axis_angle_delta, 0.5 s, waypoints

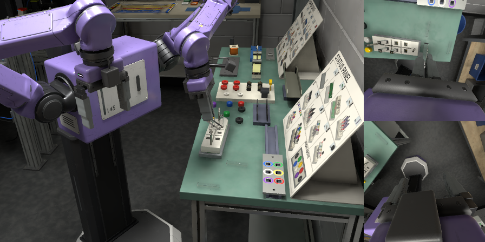R 390 -251 281, 0 0 -100, 0 -100 0, 94. L 437 53 162, 19 9 -98, 43 -90 0, 10. Camera 1029 -677 672, -60 63 -49, 74 67 -4

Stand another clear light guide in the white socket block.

right position: 0.0 0.0 0.0; rotation: -0.85 0.50 -0.16 0.1
left position: -2.2 8.4 0.5; rotation: -0.44 0.90 0.05 42.8; gripper: 0.0
